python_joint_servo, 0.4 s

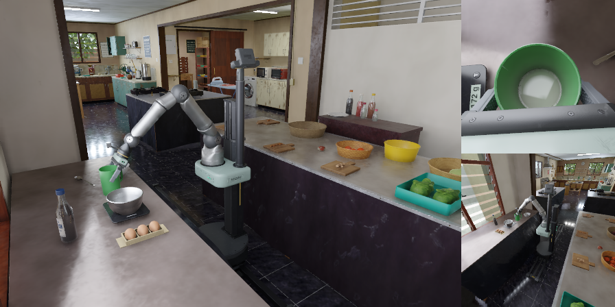R joints -12 31 -16 105 44 9 -39, 680 -10 96, 61 -2 -79, -3 -100 0, 110. Torso joints 435. Base. Camera 1020 1553 712, -56 -77 -32, -81 59 0
arm.servo_j([-0.204, 0.549, -0.275, 1.834, 0.765, 0.160, -0.674])
arm.gripper.move(0.110)
torso.move(0.435)
base.move(0.000, 0.000, 0.000)

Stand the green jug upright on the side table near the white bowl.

arm.servo_j([-0.270, 0.472, -0.350, 1.887, 0.728, 0.194, -0.635])
